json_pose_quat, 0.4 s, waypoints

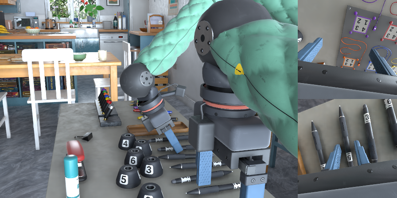R 620 -439 17, -50 4 -87, 9 100 0, 32. L 694 -32 118, 0 0 -100, 0 100 0, 110. Camera 869 287 345, -22 -94 -25, -97 23 1
{"right": {"position": [0.620, -0.439, 0.017], "rotation": [0.259, -0.041, -0.965, -0.011], "gripper": 0.032}, "left": {"position": [0.694, -0.032, 0.118], "rotation": [0.001, 0.000, -1.000, -0.001], "gripper": 0.110}}

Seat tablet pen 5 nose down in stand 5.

{"right": {"rotation": [0.259, -0.045, -0.965, -0.013], "gripper": 0.000}, "left": {"position": [0.694, -0.031, 0.118]}}
